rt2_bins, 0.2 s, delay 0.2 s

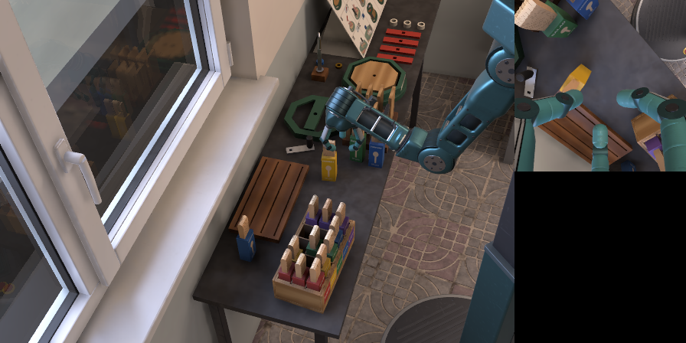R 443 191 199, 6 -4 -100, -86 51 -7, 44, tips 0 -31 152, 26 15 152, -26 15 152. Base. Camera -703 859 1527, 64 -23 -73, -42 -90 -9

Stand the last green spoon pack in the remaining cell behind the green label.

0 151 100 127 127 129 107 179 128 128 128 128 128 128 128 128 128 128 128 128
